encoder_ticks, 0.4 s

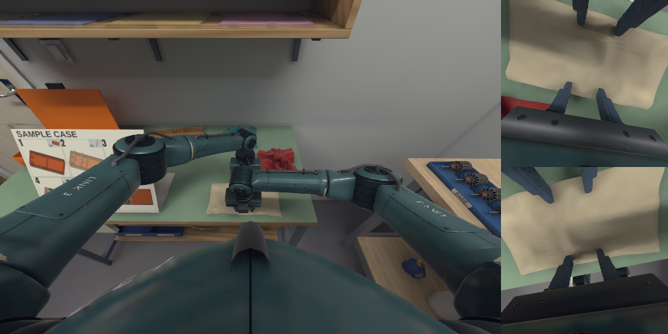R joints 61 11 -92 91 53 -82 84, 404 22 22, 14 0 -99, -2 -100 0, 45. L joints 74 2 -103 49 92 -75 -133, 513 20 21, -14 1 -99, 1 100 1, 47. Torso joints 470. Base. Head 0 48. Camera 108 0 576, 67 0 -74, 0 -100 0
2738,2176,1000,3084,2651,1112,3006,45,2888,2068,876,2606,3097,1192,537,47,470,0,0,2048,2048,2594

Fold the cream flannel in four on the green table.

2730,2173,997,3068,2644,1124,2999,45,2877,2058,876,2582,3094,1198,524,46,470,0,0,2048,2049,2594
